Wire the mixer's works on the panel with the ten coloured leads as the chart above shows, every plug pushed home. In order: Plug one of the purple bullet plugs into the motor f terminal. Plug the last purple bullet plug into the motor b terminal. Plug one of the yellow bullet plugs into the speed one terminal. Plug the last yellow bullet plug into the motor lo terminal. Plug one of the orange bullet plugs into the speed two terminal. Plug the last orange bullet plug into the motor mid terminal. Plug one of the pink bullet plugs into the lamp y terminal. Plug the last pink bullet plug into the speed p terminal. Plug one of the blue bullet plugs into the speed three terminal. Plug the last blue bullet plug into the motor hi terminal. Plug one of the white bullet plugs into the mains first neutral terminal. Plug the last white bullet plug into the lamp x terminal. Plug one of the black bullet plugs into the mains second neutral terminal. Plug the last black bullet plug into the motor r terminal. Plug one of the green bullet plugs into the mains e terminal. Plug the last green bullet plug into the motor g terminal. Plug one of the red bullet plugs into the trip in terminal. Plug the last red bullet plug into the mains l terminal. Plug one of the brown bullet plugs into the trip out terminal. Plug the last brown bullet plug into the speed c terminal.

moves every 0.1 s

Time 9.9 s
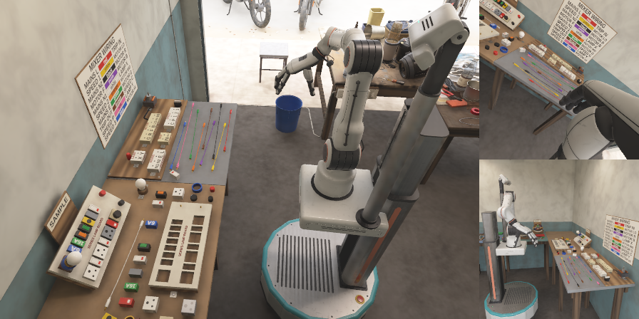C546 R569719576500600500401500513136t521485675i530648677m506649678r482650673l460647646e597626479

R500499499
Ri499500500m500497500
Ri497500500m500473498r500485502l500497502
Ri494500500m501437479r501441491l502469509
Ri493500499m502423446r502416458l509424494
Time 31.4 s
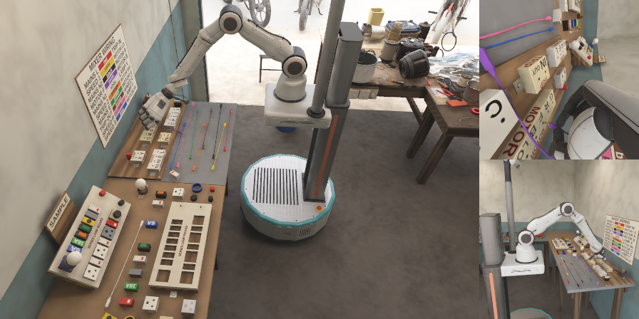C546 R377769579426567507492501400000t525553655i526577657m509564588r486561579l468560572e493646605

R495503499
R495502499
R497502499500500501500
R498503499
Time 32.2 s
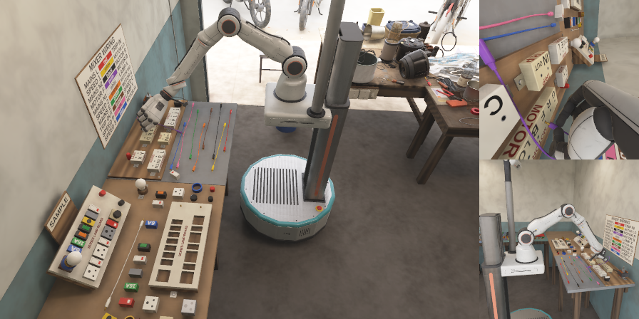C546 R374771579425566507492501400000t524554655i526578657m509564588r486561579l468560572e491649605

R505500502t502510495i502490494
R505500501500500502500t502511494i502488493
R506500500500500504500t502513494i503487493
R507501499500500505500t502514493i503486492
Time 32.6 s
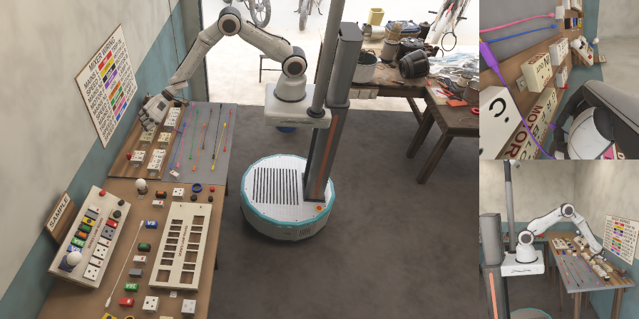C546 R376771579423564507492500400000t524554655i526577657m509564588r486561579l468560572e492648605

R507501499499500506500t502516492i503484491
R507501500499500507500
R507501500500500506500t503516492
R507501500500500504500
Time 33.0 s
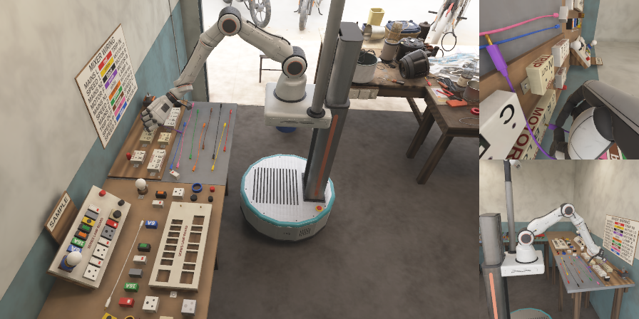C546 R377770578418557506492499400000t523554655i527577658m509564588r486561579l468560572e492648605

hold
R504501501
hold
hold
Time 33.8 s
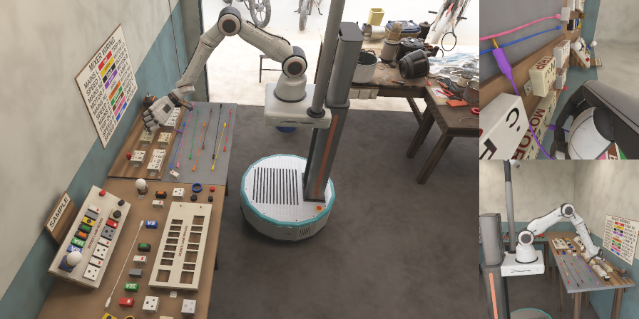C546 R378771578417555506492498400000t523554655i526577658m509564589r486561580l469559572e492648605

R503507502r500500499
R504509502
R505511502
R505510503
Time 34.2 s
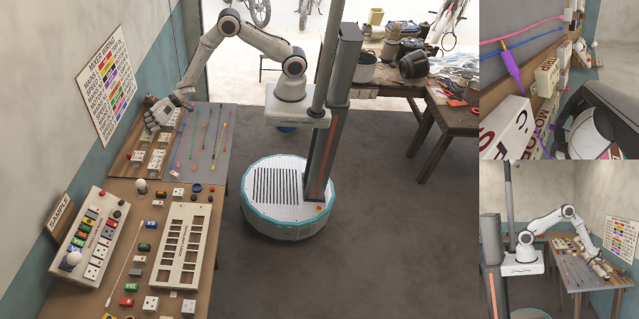C546 R379773578416554506492498400000t522554655i526578658m509564589r486561579l469559573e491650606

R505510503
R506511503500501499500
R505511503
R504511503
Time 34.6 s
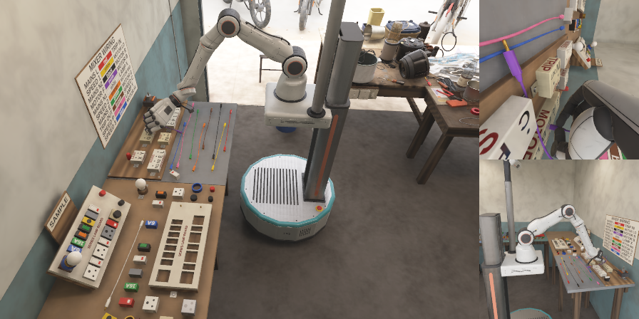C546 R379773578416554506492497400000t522555655i526578658m509564589r486561579l469559573e491650606

hold
hold
R502505501t504516492i504483490
R501501500t501500500i500499500
R500500500t500499500i500501500
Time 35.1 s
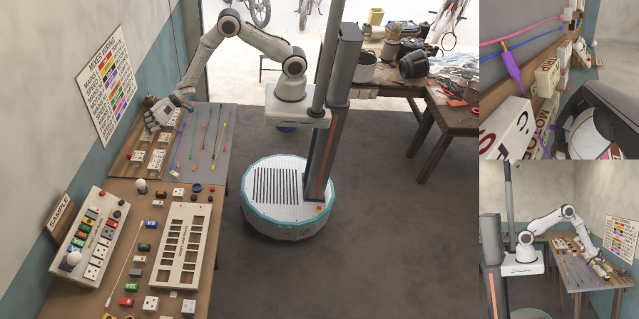C546 R379773578417555506491498400000t522554655i526578658m509564589r486561579l469559573e491650605

R502499501t500498500i500502500
R510495501t500498500i500503500
R521489501500500500500t500497500i500503500
R536480500500499496500t501492500i499508499m500499506r500498505l501498503
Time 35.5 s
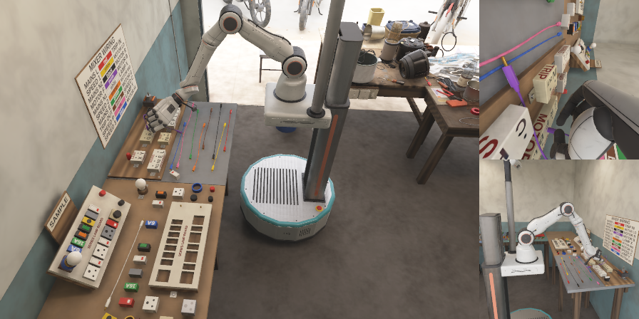C546 R384771578417555506491498400000t521552655i526581658m509564589r486561579l469559573e493646606

R544475500501499492500t502494500m500499508l501496505
R539478500502498487500i499505499m500500508r500498510l501498508
R530484500502497482500t502499499m500500508r500498507l501499505
R524487501502496480500i500500499m500499507r500500505
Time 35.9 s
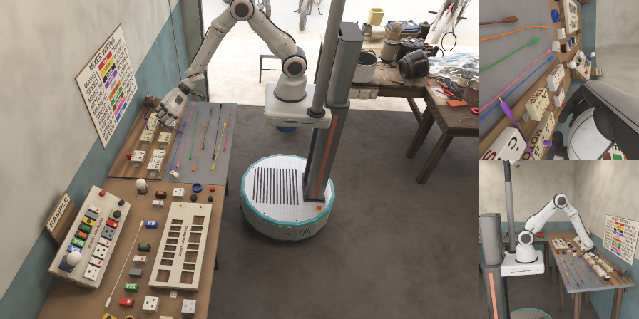C546 R400763578428569505495501400009t523546655i525588657m509563599r486558589l469556580e505632605

R523490502503497481500t501500500r500500503l500500502
R522493503503497481500m499500503r500500503l500500502
R521495503503497480500m499500502l500500502
R522503506504497481500r500499502l501500502
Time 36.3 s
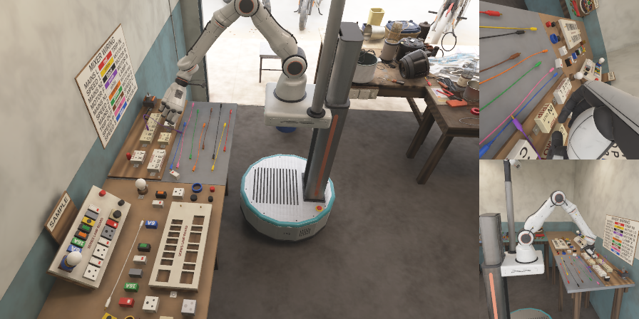C546 R412761579452587505502507400008t524546655i525588657m509562604r486558593l469556583e510627605

R526514509504497483500l501500502
R523521510503498488500
R514521508501500494500
R507515505
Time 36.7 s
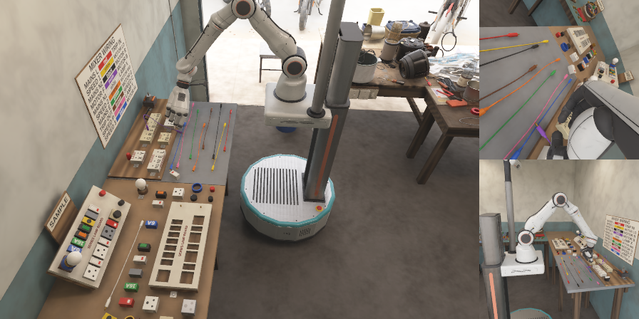C546 R420770582464593507505509401008t524546655i525588657m509561605r486557594l470556584e507630606

hold
hold
hold
R496508500499503498500
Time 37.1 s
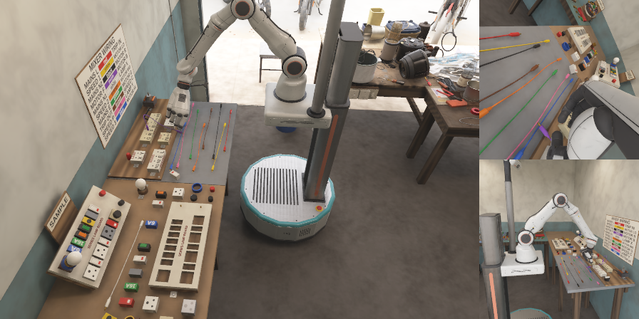C546 R421771583465593507504509400008t524546655i525588657m509561605r486557594l470556584e506631606

R492517500497507495500
R490524501494511491500
R490525502493514489500
R494522502495510493500
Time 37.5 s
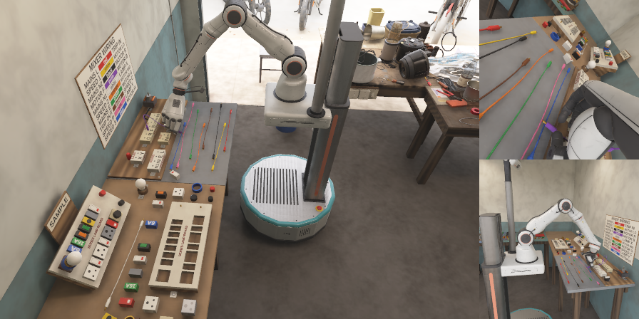C546 R417781583478597505490502401008t524546655i525588657m509561605r486557594l470556584e498640608

R499515501
R501507501
hold
R501502501500500500500
hold
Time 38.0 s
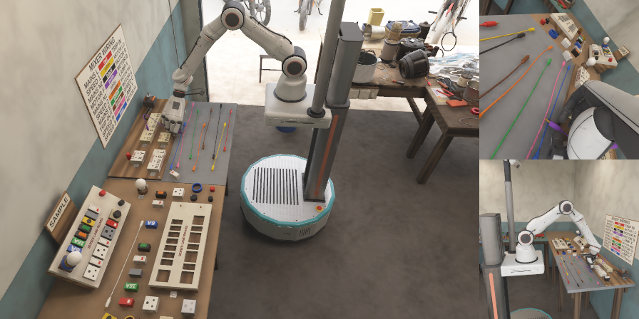C546 R417785583480598503486501401007t524546654i525588656m509561605r486557594l470556584e496643608

hold
hold
R501501500
R501500500i500500501
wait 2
Rt500504501i500495501
Rt500504500
R501501501t500504500i500495500
Rt500503500i501495500
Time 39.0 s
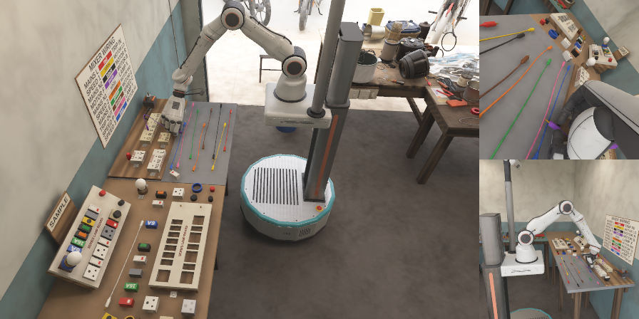C546 R417785582480598503487500401002t524549655i525584657m509561605r486557594l470556584e496643608

Rt500503500i501495500
hold
Rt500503500i500495500
Rt500499500i500499500
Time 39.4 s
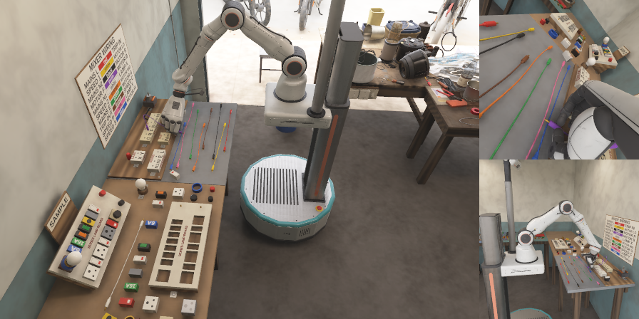C546 R417785583480598503486500401000t524552654i526579657m508561605r486557594l470556584e496643608

Rt500502499i500497499m500500498r500501498l500500498
Ri500498498m500500496r500500496l500500496
R502499501t500503499i500497499m500500495r500500496
R501497501m500500495r500500496l501501496
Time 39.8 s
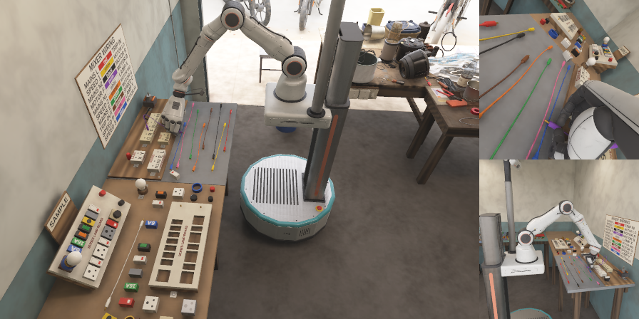C546 R417785583480598503486501401000t524552654i526578656m509562601r486557590l470556581e496643608

R501495500t501503499m500500496r499501497
R501492500t501504499i501497499m500501497r499501497l500501498
R501489500m500501497r500501497l500501498
R501487501t501505498i501496498m500501497r500501497l500501497
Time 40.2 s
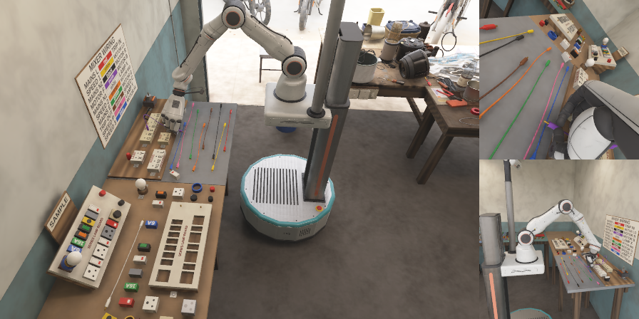C546 R417782583480598503487501401000t524553654i527578656m509562597r486558586l469557578e497641608

R501486501t501506498i501494498m500501496r500501497
R501484501i501494497m500501496r500501497l500501497
R500487500t501507497m500501496r500501497l500501497
R501494500i501493497r500501497
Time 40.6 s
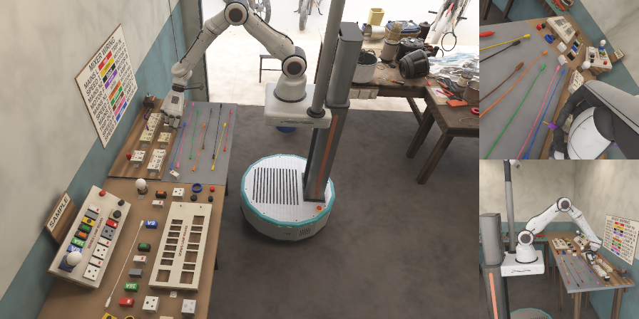C546 R417776583480598503487501401000t524553655i527577657m509564592r486559583l469559574e500638608

Rm500500498r499501497
hold
Rr499502498
R501493502t501511495i501490494r500501500
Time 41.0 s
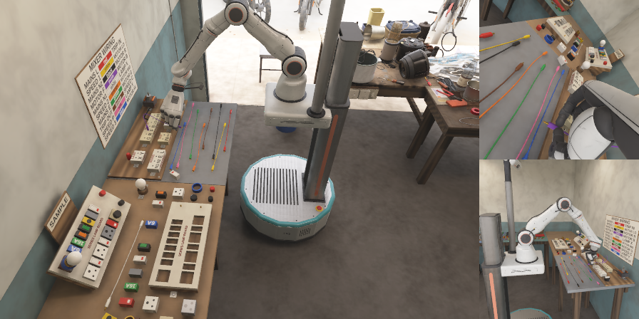C546 R417776583480598503487501401000t524553655i527577657m509564590r485560580l469559573e500638608

R501483505500499500500m500500501l501500501
R501474513500495504500t502512494i502489493r500500501
R501469526500487511500t502513494i502488493m500500502
R501469533500481516500
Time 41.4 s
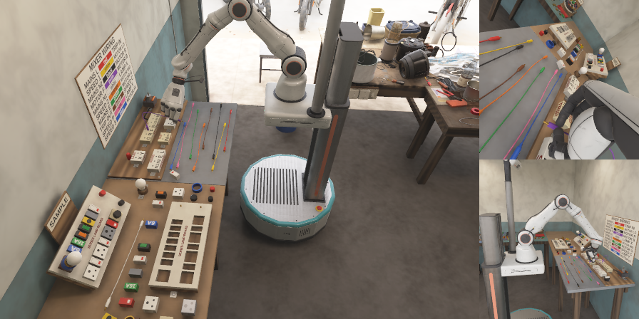C546 R416766588472596501496500400000t524553655i526577657m509564591r486560581l469559574e505633611

R499476533499479519500
R496485529497479520500t502514493i503487492m500500499
R493490525495479521500
R488493518494479521500t502515493i503486492r500501499l500500499
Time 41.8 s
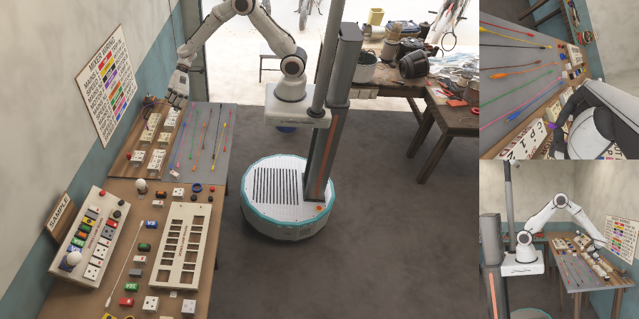C546 R413757600446583485528500404000t524553655i527577657m509564591r486560581l469559574e508632620

R483496512492478521500
R474500502491480518500
R461504489492484514500
R453507477495490509500
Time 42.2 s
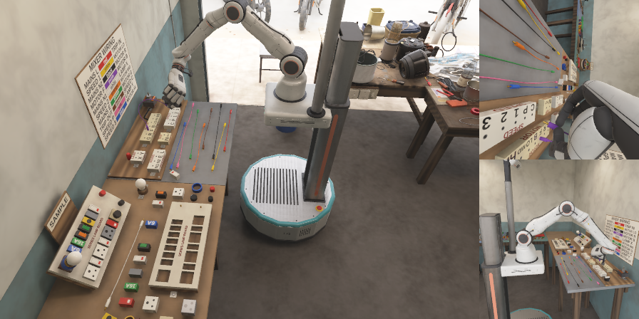C546 R401756600435563458555501416000t524554655i527577657m509564590r486561580l469559573e497646626

R451510469498496505500t503515492i502485491m500500499r500500499
R456513468499500502500
R463518472
R474521481
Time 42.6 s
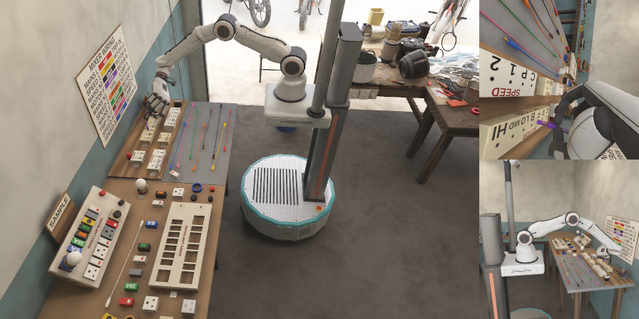C546 R381762587435561454558501419000t525553655i533576657m509564589r486561580l469559573e486664621

R487520490
R496515496
hold
hold
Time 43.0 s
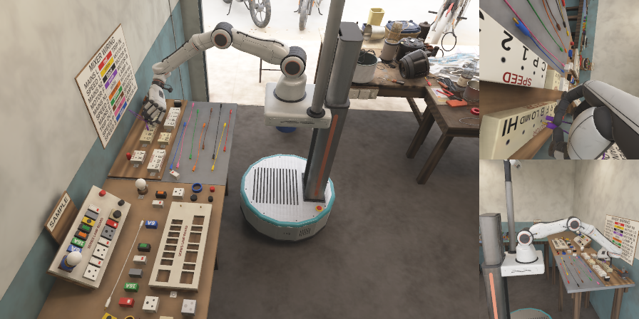C546 R377768584434560454558501418000t525553655i534576657m509564589r486561580l469559573e484671620

hold
Rt503516492i496485491
R500501498
R499503493
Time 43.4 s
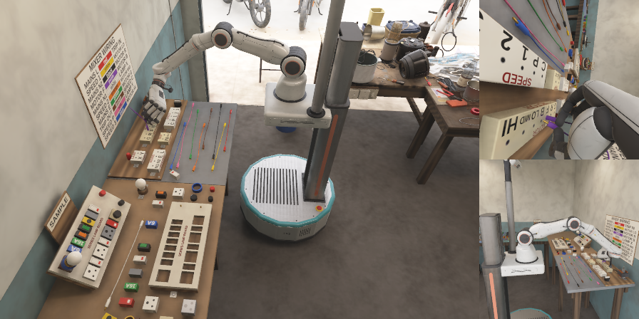C546 R377768584434560455557501418000t524553655i528577657m509564589r486561580l469559573e484671620

R498505491t505516491i503486491
R499503493
R499502495
R498503495
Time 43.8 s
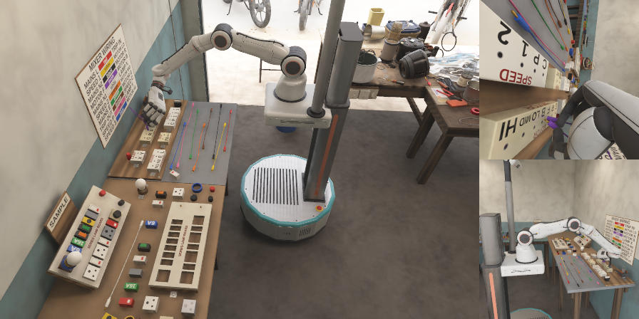C546 R377770582434560455557501418000t525553655i526576657m509563589r486561580l469559573e483672619

R499504496
R499504498
R500503500
R500502501
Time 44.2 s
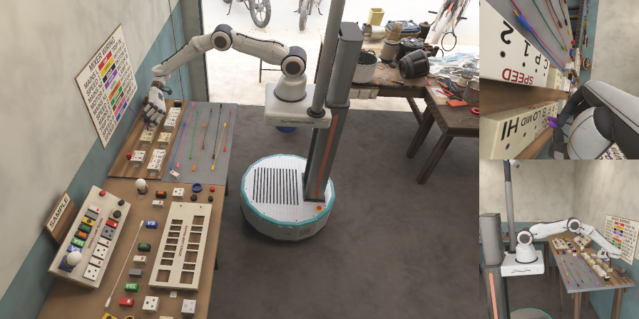C546 R377770582434560454558501418000t525553655i526576657m509563589r486561580l469559573e483673619

R501502501
R503501502499500500500
R504500503497500500500
R505500505496500500500
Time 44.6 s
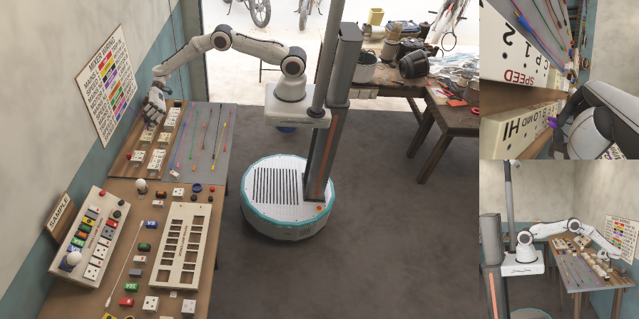C546 R377770582434559453558499418000t525553655i526577657m509563589r486561580l469559573e483673620

R505500505496500500500
R505499505495501500500
R505499504494500499500
R505499504495500498500
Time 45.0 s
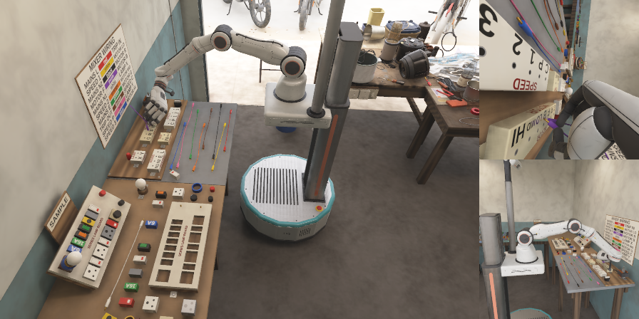C546 R379770584434556449557493418000t525553655i526577657m509563589r486561580l469559573e483675622

R503499503496500498500
R502499502
hold
hold
hold
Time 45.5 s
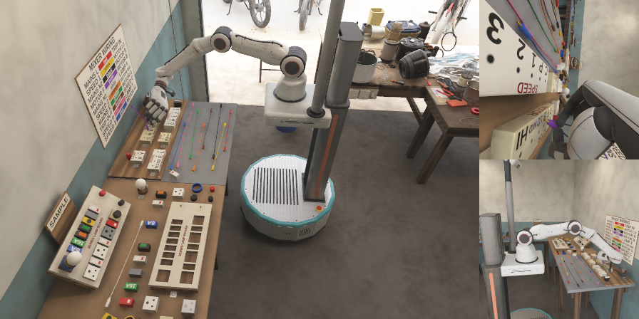C546 R379770585435555447557489419000t525553655i526577657m509563589r486561580l469559573e483677623

R499495500502500501500
R497491499504500501500
R494494499508500502500
R494500499511500502500
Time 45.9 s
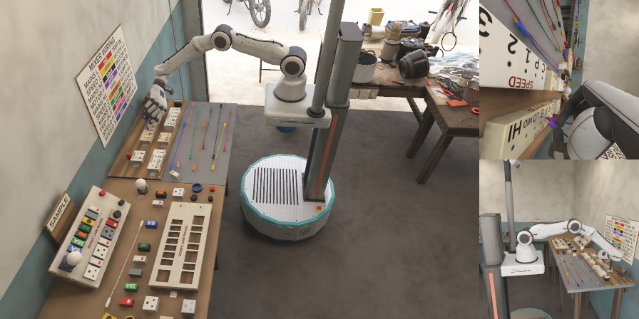C546 R378768585434557451557495418000t525553655i526577657m509563589r486561580l469559573e483674622

R496500499507500502500
R500499499503500501500
hold
hold
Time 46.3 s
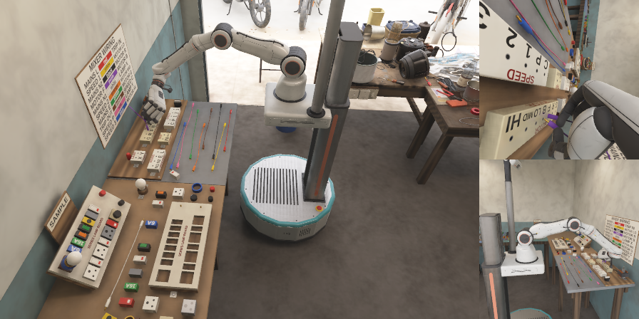C546 R376769585433559455557502418000t525553655i526577657m509563589r486561580l469559573e483671620

hold
R500501499
R500503498
R500503497
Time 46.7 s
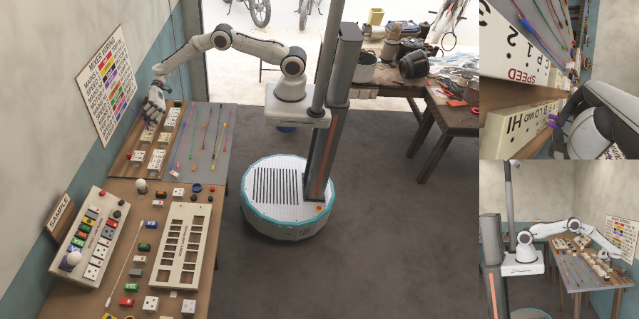C546 R376770584434560455557502418000t525553655i526577657m509563589r486561580l469559573e483672620

R499501497
R499500497
R500501497
R501501499
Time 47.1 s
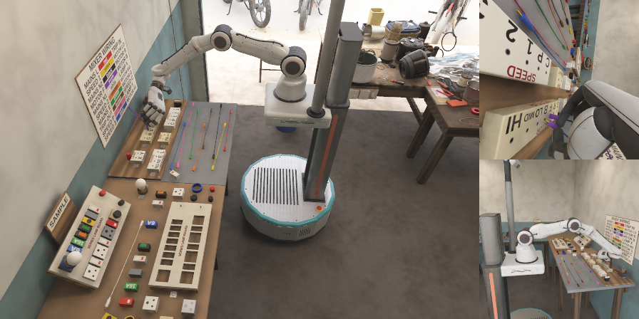C546 R376770583433560455557502418000t525553655i526576657m509563589r486561580l469559573e483673620

R501501500
R501501501t503516492
R502501502
R504501502
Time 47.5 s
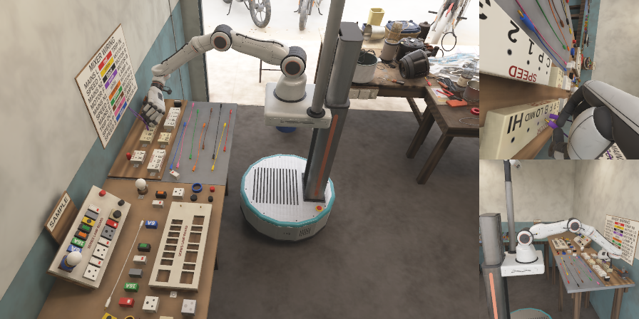C546 R376770583433559455557502418000t525553655i526577657m509563589r486561580l469559573e483673620

R506500502500500501500
R507500503500500502500
R507500503500500503500
R507500503500500503500
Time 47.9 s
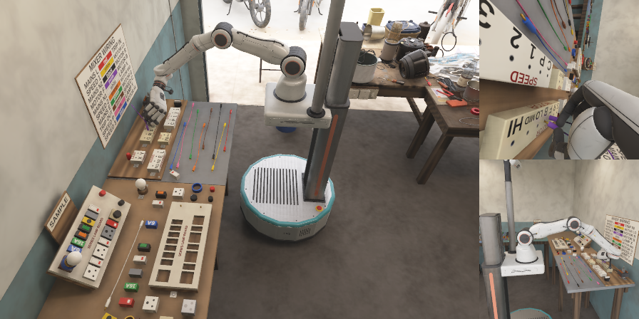C546 R377770584431557455557504418000t524553655i526577657m509563589r486561580l469559573e484671620

R507501503500500503500
R507501503501500502500
R507500502501500501500
R505500502501500501500
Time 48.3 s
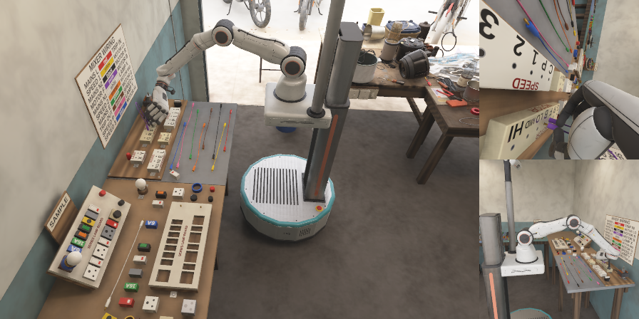C546 R379770584429555455557506418000t525553655i526577657m509563589r486561580l469559573e485668620

hold
hold
hold
hold
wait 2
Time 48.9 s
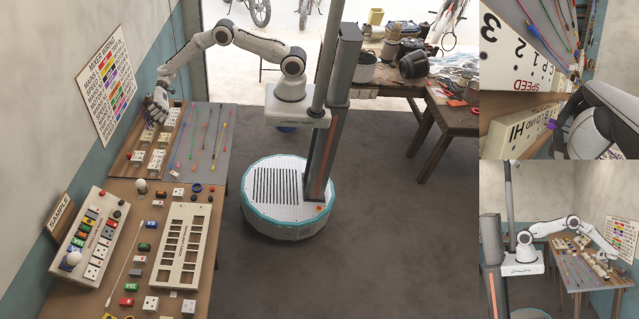C546 R379770585429555456557507418000t525553655i526577657m509563589r486561580l469559573e485667621

hold
R501500501t504519490i504483489
R501501501t505528483i506475482m500500501
R501503502t505531481i506473480
R501505502i506472480m500501500
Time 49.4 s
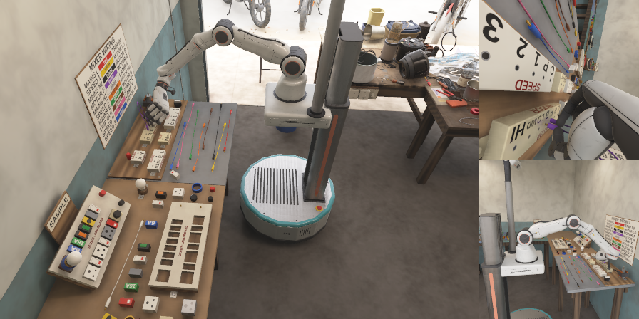C546 R379770585429555456557507418000t525553655i526577657m509563590r486561580l469559573e485667621

R501508502i507472479
R501510503i507471479
R502512504
R502514504
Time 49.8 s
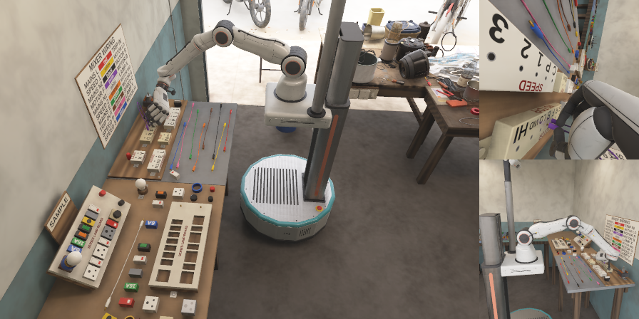C546 R380772585429555455557507418000t523554655i526578658m509564589r486561580l469559573e484669621

R502513504
R502511504
R501512503
hold
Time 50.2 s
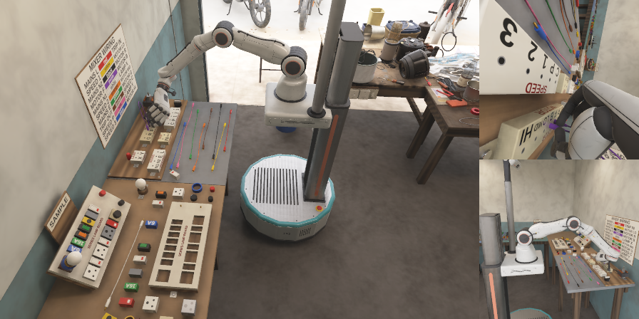C546 R380773586429555455557507418000t522555654i526579658m509564589r486561580l469559573e484670621

R500511502t507529482
hold
hold
R500505501t506522488i506476484
R500500500t502508497i502491496
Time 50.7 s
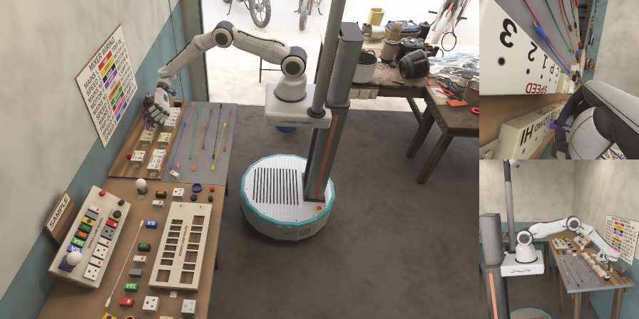C546 R380773586429555455557506418000t521555654i526579658m509564589r486561580l469559573e484670621

Rt500499500i500501500
R501499502t500498500
R508495506t500497500i500502500
R518489510t500497500i499502500
